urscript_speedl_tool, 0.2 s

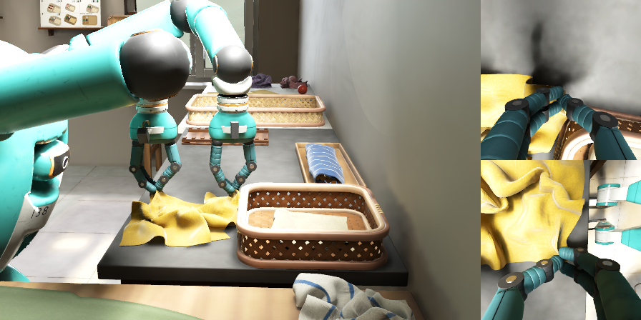R -165 342 1021, 1 100 0, -100 1 5, 0, tips 0 -5 143, 12 5 145, -12 5 145. L -15 342 1025, 0 100 0, 99 0 12, 0, tips 0 5 146, 12 -5 147, -12 -6 148. Base. Camera 391, 0 27 96, 100 0 0

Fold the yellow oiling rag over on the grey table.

speedl(in_tool([-0.012, 0.000, -0.023, 0.00, 0.00, 0.00]), a=5) # right
rq_move(255) # right
set_thumb([0.000, 0.000, 0.000]) # right
set_index([0.000, 0.000, 0.000]) # right
set_middle([0.000, 0.000, 0.000]) # right
speedl(in_tool([0.007, 0.004, -0.022, -0.04, -0.02, 0.05]), a=5) # left
rq_move(255) # left
set_thumb([0.000, 0.000, 0.000]) # left
set_index([0.000, 0.000, 0.000]) # left
set_middle([0.000, 0.000, 0.000]) # left
set_base([0.000, 0.000, 0.00])
